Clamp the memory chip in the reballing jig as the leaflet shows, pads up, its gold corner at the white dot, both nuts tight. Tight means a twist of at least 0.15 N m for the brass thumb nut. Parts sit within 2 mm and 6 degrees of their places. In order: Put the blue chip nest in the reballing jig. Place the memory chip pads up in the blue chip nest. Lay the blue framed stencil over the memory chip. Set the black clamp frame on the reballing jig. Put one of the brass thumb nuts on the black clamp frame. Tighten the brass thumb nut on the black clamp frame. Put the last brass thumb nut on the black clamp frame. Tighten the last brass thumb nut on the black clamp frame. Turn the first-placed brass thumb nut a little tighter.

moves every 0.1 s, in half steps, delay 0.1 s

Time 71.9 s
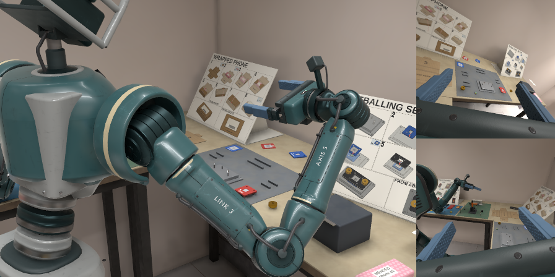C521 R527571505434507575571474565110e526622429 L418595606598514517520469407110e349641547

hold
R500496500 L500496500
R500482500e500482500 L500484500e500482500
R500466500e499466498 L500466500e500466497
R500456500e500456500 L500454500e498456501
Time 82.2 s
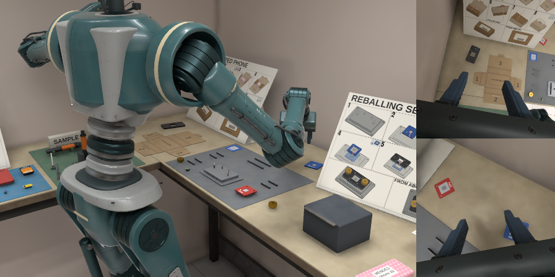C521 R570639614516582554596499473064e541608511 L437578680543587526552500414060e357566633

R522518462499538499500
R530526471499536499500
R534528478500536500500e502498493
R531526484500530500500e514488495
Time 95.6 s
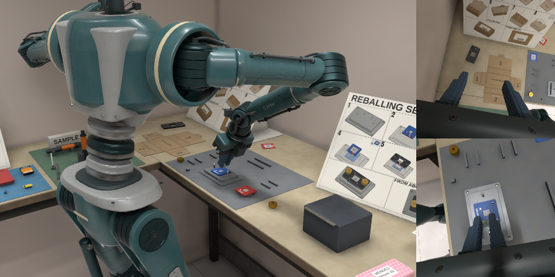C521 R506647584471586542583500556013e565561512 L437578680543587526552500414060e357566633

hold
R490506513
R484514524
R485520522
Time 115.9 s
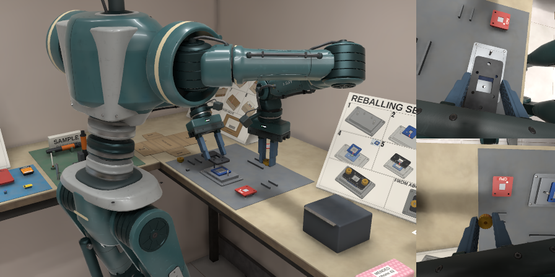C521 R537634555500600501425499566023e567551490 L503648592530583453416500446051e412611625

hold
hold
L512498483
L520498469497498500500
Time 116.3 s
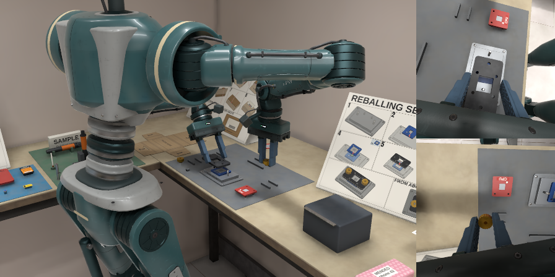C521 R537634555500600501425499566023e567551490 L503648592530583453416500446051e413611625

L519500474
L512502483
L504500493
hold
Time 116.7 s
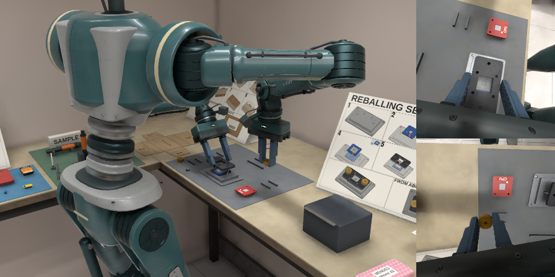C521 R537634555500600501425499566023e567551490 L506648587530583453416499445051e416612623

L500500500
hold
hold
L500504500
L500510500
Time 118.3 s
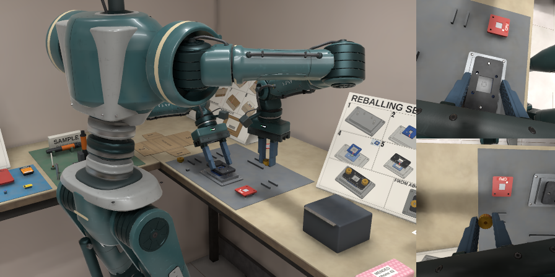C521 R537634555500600501425499566023e567551490 L507651586530583453416499445051e416613622

L500508500
L500510500
L500512500
L500510500
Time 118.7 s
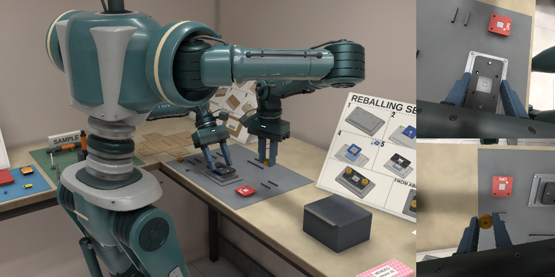C521 R537634555500600501425499566023e567551490 L507653586531582452417499445052e415613621

hold
hold
L500504500503500500500
L499504501506500503500
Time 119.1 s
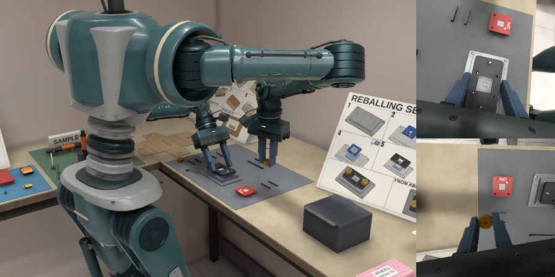C521 R537634555500600501425499566023e567551490 L507653586531583453417500445052e416613621

L499504501507500504500
L497504500507500504500
L499504499506500503500
L500504500503500503500
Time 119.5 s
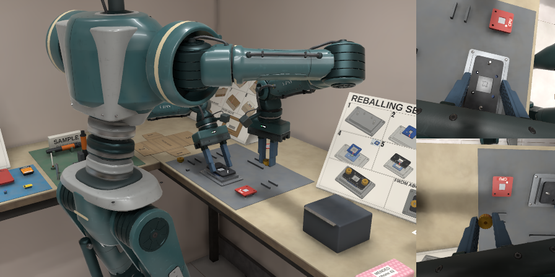C521 R537634555500600501425499566023e567551490 L507654586529586457417500444052e417613621

hold
hold
L500500500500500500500
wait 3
L500500500500500500510
hold
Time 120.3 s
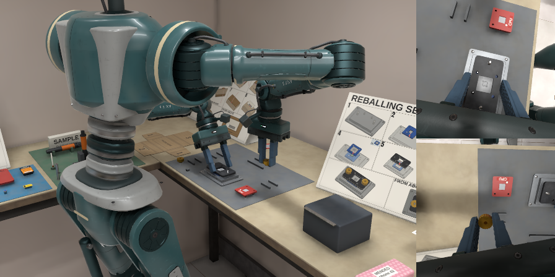C521 R537634555500600501425499566023e567551490 L507654586529586457417500444051e417613621

hold
hold
R496502504500496500500 L500492503501498501500
R481506518500488500500 L500466508503494503500
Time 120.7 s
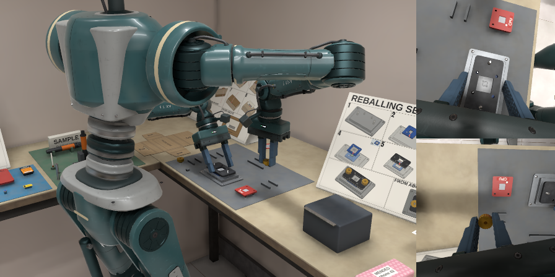C521 R536634555500600501424499565023e567551491 L506653586528586458417500444061e417613622

R467510532500478500500 L501446521504488504500
R457512541500472500500 L501452538506476506500
R452514546500468500500 L502466551507468507479
R449516546500468500500 L502474557508466509500
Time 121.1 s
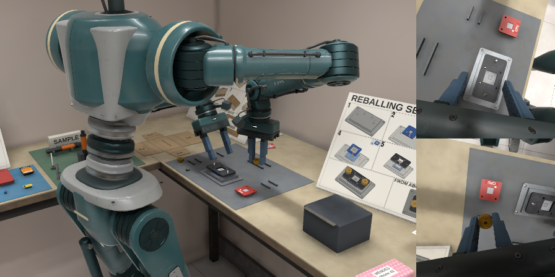C521 R528636563500600500412500548023e567554505 L507643594531589467428499431061e417610625

R449516546500468500500 L501480559508466509500
R451516547501468499500 L501486562508464509500
R452518546501468499500 L501488562507464510500
R454522544500466500500e473512570 L500488561505466511500
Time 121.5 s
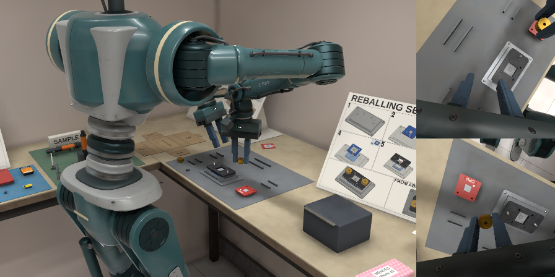C521 R518640572500600500404500528023e564556517 L507640606532592479446500416040e417608628

R460528539501470501500e473516559 L499488562505466511500
R471534525501480501500e479520539 L499488562505466511500
R484534512500488500500 L500488561505466511500
R496520504501494499500 L500490561503464511500
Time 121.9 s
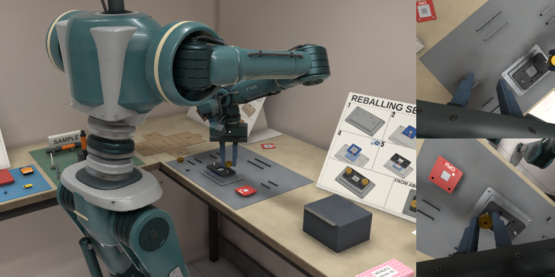C521 R510647579500600500400500509023e559560530 L507637620528596491471500404040e419605630

L499490559503466511500e518490505
L499488557503468511500
L499490551501470510500
L499494537500478508500
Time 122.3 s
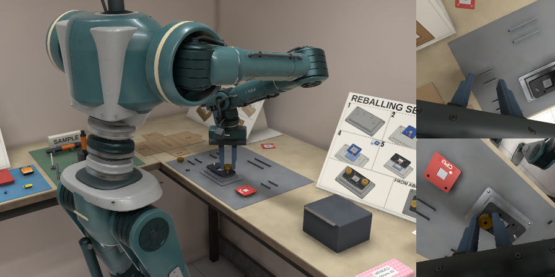C521 R510648580501600501400501508023e558561531 L507634634520598499499500400040e424602632

L500496520498488504500
L500498508
hold
L500500500503500500500
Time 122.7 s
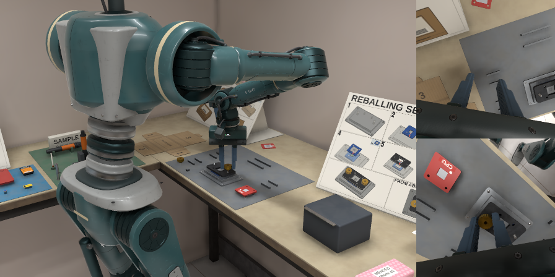C521 R510648580501600501400501508023e558561531 L507634637518598500505499400040e425601633

L500500500
L500500500500500500500
hold
R499498501499500501500
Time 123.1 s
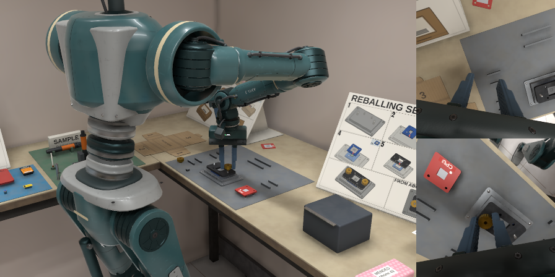C521 R510648580501600501400501508023e558561531 L507634637518598501505500400040e425601633

R499500501
R500506500
R500510500
R500510500
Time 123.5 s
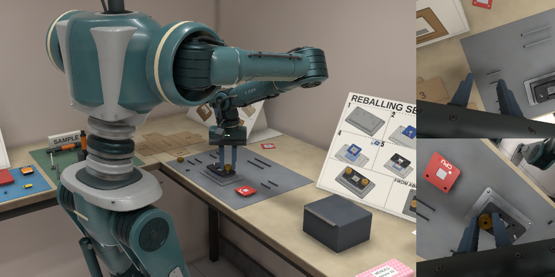C521 R510649580500600500400500508023e558561531 L507634637518598501505500400040e425601633

R500500500
hold
hold
hold
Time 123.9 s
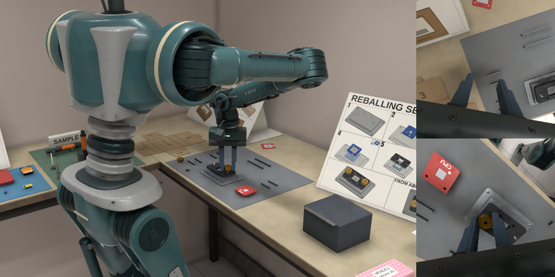C521 R509649580500600500400500508023e558562531 L507634637518598501505500400040e425601633

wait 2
R501498501
hold
R500496500501500501500
hold
R500500500
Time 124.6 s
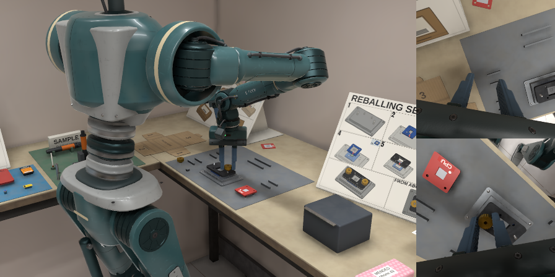C521 R510648580499600500400499508023e558562531 L507634637518598501505500400040e425601633

R500504500
R500510500
R500512500
R500498500
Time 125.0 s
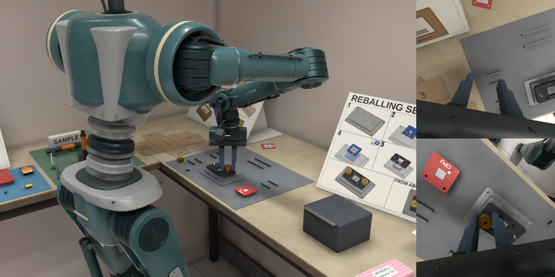C521 R509649580499600500400499508023e558562531 L507634637518598501505500400040e425601633

hold
hold
hold
hold
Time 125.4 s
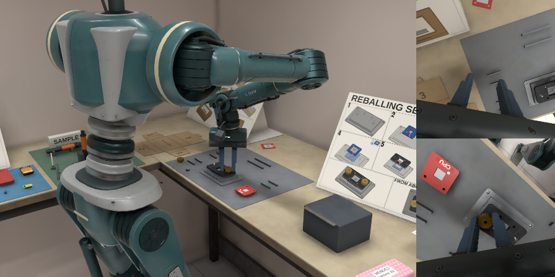C521 R509650580499600500400499508024e558562531 L507634637518598500505500400040e425601633

hold
R501500501
R501498501499500499500
R503496503
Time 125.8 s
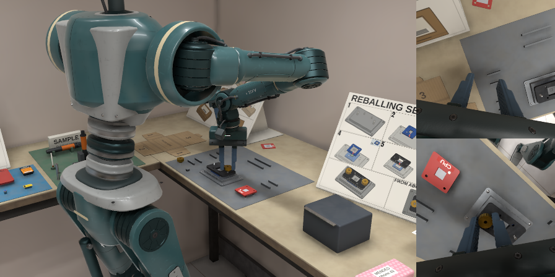C521 R510649580499600500400499508023e558562531 L507634637518598501505500400040e425601633

hold
R501500504
R501504504
R501510501
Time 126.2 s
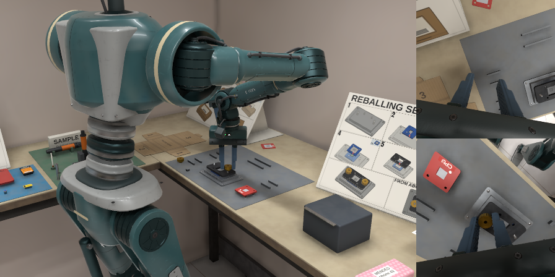C521 R510648580500600500400500508023e558561531 L507634637518598501505500400040e425601633

R499500499
hold
hold
R500500500
R500500500
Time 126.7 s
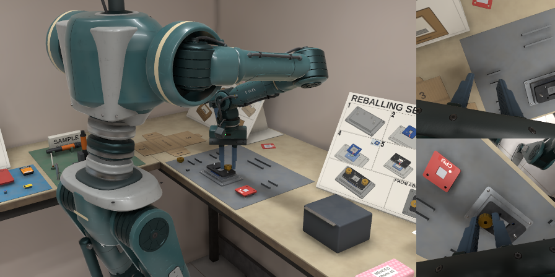C521 R510648580500600500400500508023e558562531 L507634637518598500505500400040e425601633

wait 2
R500496500
R500496500506500497500
R500498497517500495500
R500500497518500496500
